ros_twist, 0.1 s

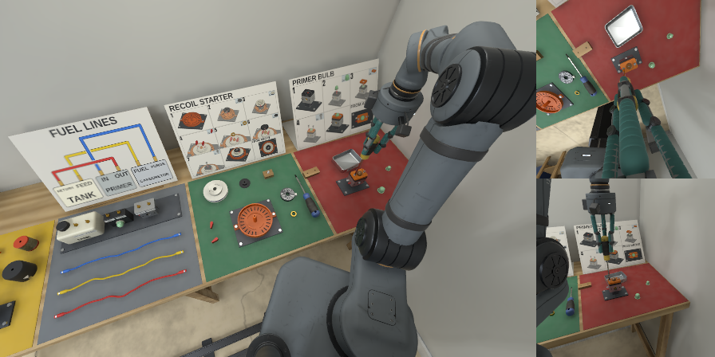R 545 36 240, 0 0 -100, 85 -53 0, 31. Camera 5 191 773, 51 18 -84, 33 -94 0

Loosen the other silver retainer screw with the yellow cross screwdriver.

twist: {linear: {x: -0.005, y: -0.004, z: 0.000}, angular: {x: 0.00, y: 0.01, z: 2.24}}
gripper: {position: 0.015}
